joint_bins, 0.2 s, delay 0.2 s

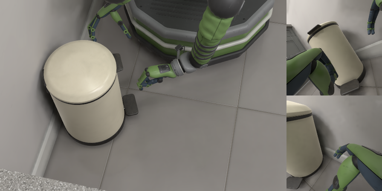R joints -5 96 -21 139 29 -87 82, 326 -287 196, 47 18 -87, 27 -96 -6, 118, tips 15 -28 141, 23 110 144, 6 110 144. L joints -11 100 -9 93 -42 -72 -15, 499 -127 148, 29 -51 -81, -41 70 -59, 0, tips 22 -48 91, 15 -41 143, 7 -33 81. Torso joints 82. Camera 1371 168 1706, -47 -16 -87, -23 97 -6

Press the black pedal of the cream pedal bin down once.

127 125 128 132 128 127 128 255 128 128 128 128 128 128 128 128 128 127 125 128 132 129 128 127 0 128 128 128 128 128 128 128 128 128 113
